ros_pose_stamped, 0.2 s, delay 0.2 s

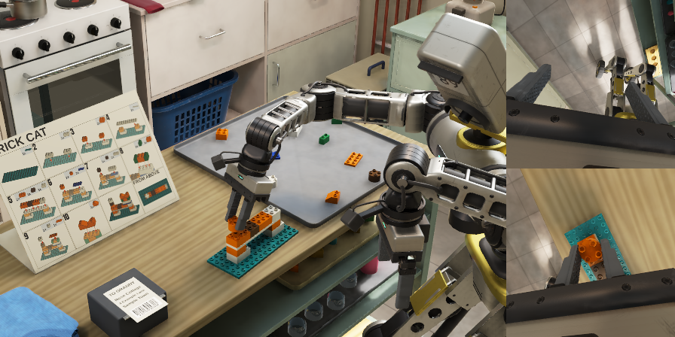R 551 -48 108, 30 18 -94, 50 -86 0, 30. L 319 377 283, 0 0 -100, 0 -100 0, 110. Base. Camera 631 1316 1081, -7 -85 -52, -100 9 0
right_pose: {position: {x: 0.5509, y: -0.0484, z: 0.1082}, orientation: {x: -0.950, y: -0.257, z: -0.173, w: 0.048}}
right_gripper: {position: 0.0299}
left_pose: {position: {x: 0.3186, y: 0.3774, z: 0.2828}, orientation: {x: -1.000, y: 0.000, z: 0.000, w: 0.000}}
left_gripper: {position: 0.1100}
base: {forward: 0.0000, left: 0.0000, turn_left: 0.000}

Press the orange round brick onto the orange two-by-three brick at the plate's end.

right_pose: {position: {x: 0.5503, y: -0.0456, z: 0.1035}, orientation: {x: -0.948, y: -0.260, z: -0.176, w: 0.048}}
right_gripper: {position: 0.0000}
base: {forward: 0.0002, left: 0.0001, turn_left: 0.000}
